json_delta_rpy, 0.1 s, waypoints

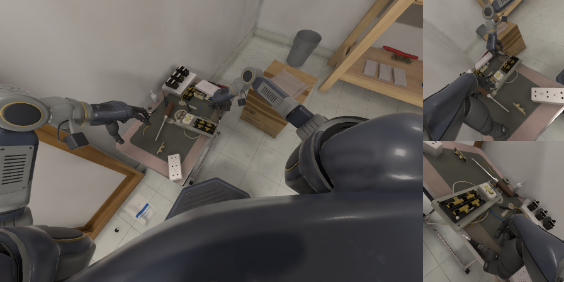R 518 -203 496, 0 0 -100, 44 90 0, 14, tips 17 26 106, 17 67 108, 6 43 74, -10 41 66, -22 39 59. L 393 151 679, 0 0 -100, -50 87 0, 88, tips 15 4 125, 23 -98 127, 6 -101 126, -10 -40 66, -22 -39 59. Camera 91 -19 1083, 42 -14 -90, -31 -95 0

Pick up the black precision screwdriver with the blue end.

{"right": {"position": {"x": -1.0, "y": -3.8, "z": -8.6}, "rotation": {"roll": -0.1, "pitch": 0.0, "yaw": 0.1}, "grip": 0.15, "thumb": {"thumb_x": -0.1, "thumb_y": 0.0, "thumb_z": -0.1}, "index": {"index_x": 0.2, "index_y": 0.0, "index_z": -0.8}, "middle": {"middle_x": 0.0, "middle_y": 0.1, "middle_z": -0.9}, "ring": {"ring_x": 0.0, "ring_y": 0.0, "ring_z": -0.9}, "little": {"little_x": 0.2, "little_y": 0.0, "little_z": 0.1}}, "left": {"position": {"x": 0.3, "y": -0.3, "z": -0.5}, "rotation": {"roll": -0.2, "pitch": 0.0, "yaw": 0.6}, "grip": 0.76, "thumb": {"thumb_x": 0.0, "thumb_y": -9.4, "thumb_z": -0.3}, "index": {"index_x": 0.2, "index_y": 5.5, "index_z": -0.9}, "middle": {"middle_x": 0.0, "middle_y": 6.7, "middle_z": 0.0}, "ring": {"ring_x": -0.1, "ring_y": -0.2, "ring_z": -0.4}, "little": {"little_x": 1.1, "little_y": 0.2, "little_z": -0.3}}}
